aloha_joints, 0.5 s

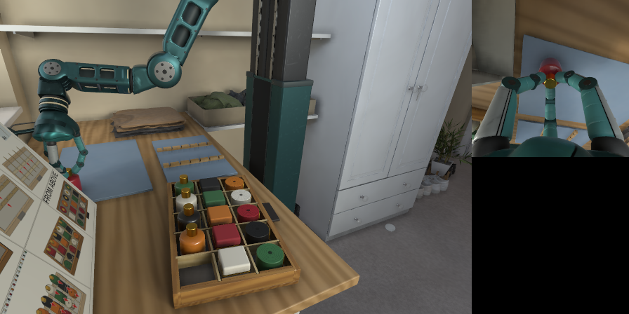R joints 9 21 73 40 -89 98, 516 5 835, 1 0 -100, -26 -97 0, 19, tips 0 -18 153, 16 9 153, -14 8 153. Torso joints 749. Base. Camera 382 768 1179, -39 -82 -42, -91 42 3
[0.152, 0.374, 1.279, 0.694, -1.558, 1.705, 0.13, 0.000, -0.018, 0.153, 0.016, 0.009, 0.153, -0.014, 0.008, 0.153, 0.749, 0.000, 0.000, 0.000]

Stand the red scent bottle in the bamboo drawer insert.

[0.150, 0.359, 1.417, 0.694, -1.641, 1.798, 0.02, 0.000, -0.011, 0.150, 0.007, 0.003, 0.149, -0.007, 0.003, 0.149, 0.749, 0.000, 0.000, 0.000]
